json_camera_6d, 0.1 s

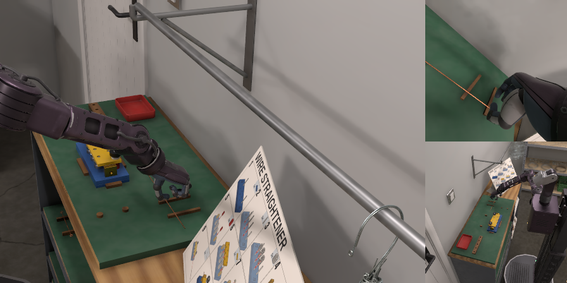R -90 131 1397, -4 88 48, 93 -14 34, 5, tips 15 27 91, 15 52 92, 5 37 62, -8 34 56, -18 33 50. Base. Camera 841, 3 -88 -47
{"arm": {"position": [-0.090, 0.131, 1.397], "rotation": [-0.370, -0.457, 0.809, 0.928, -0.145, 0.343], "gripper": 0.005, "thumb": [0.015, 0.027, 0.091], "index": [0.015, 0.052, 0.092], "middle": [0.005, 0.037, 0.062], "ring": [-0.008, 0.034, 0.056], "little": [-0.018, 0.033, 0.050]}, "base": [0.000, 0.000, 0.000]}

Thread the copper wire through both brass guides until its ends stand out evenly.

{"arm": {"position": [-0.090, 0.134, 1.397], "rotation": [-0.369, -0.456, 0.810, 0.929, -0.146, 0.341], "gripper": 0.004, "thumb": [0.015, 0.027, 0.091], "index": [0.015, 0.052, 0.092], "middle": [0.005, 0.037, 0.062], "ring": [-0.009, 0.034, 0.055], "little": [-0.017, 0.033, 0.050]}, "base": [0.000, 0.000, 0.000]}
